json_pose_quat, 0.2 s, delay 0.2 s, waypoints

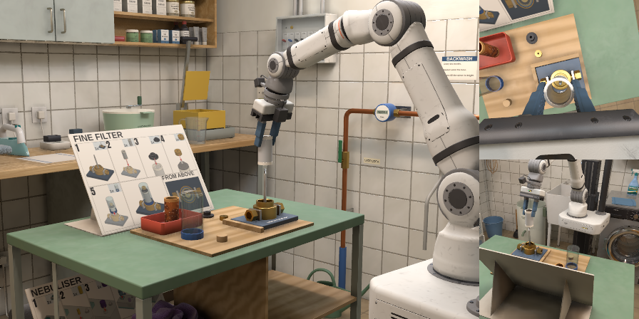R 701 1 243, 34 0 -94, 1 -100 1, 39. Camera -574 1091 441, 78 -61 -15, -62 -79 0
{"arm": {"position": [0.701, 0.001, 0.243], "rotation": [0.002, 0.985, 0.005, 0.170], "gripper": 0.039}}

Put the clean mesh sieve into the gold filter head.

{"arm": {"position": [0.701, 0.001, 0.223], "gripper": 0.030}}
